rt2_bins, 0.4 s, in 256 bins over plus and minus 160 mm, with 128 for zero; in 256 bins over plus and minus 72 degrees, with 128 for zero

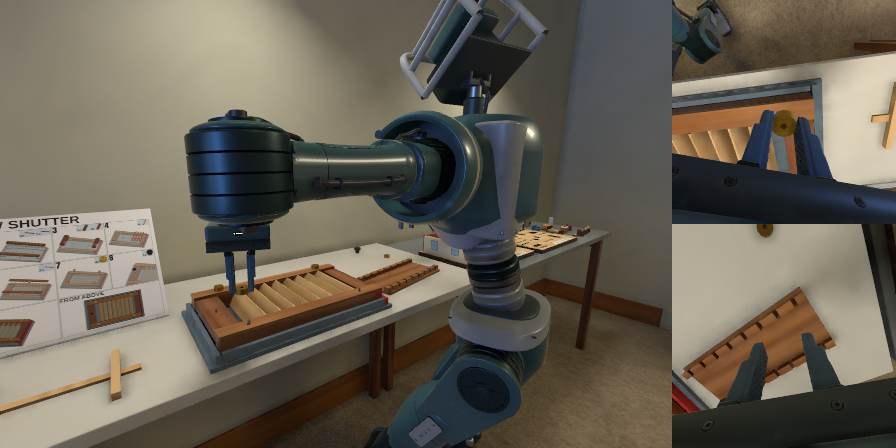R 330 -369 162, 0 0 -100, -50 -87 0, 37. L 329 369 161, 0 0 -100, 61 79 0, 23. Base. Camera -154 710 388, 59 -78 -19, -80 -60 0

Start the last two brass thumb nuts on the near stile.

0 128 128 128 128 128 128 169 128 128 128 128 128 128 253 117 91 128
